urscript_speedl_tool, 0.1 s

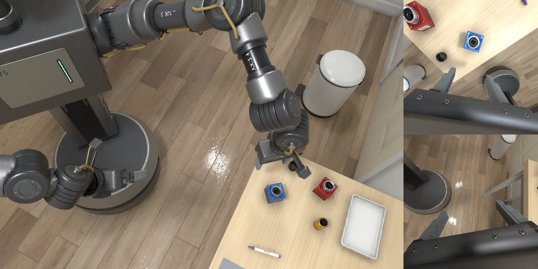R -201 804 278, 33 84 42, 94 -31 -11, 110. L 207 815 318, -1 100 0, -97 -1 -24, 68. Camera 930, 1 90 44, 100 -1 0

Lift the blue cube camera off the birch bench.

speedl(in_tool([0.033, 0.049, 0.056, -0.41, 0.35, 0.41]), a=5) # right
rq_move(0) # right
speedl(in_tool([0.154, -0.024, 0.041, 0.00, 0.01, 0.13]), a=5) # left
rq_move(98) # left
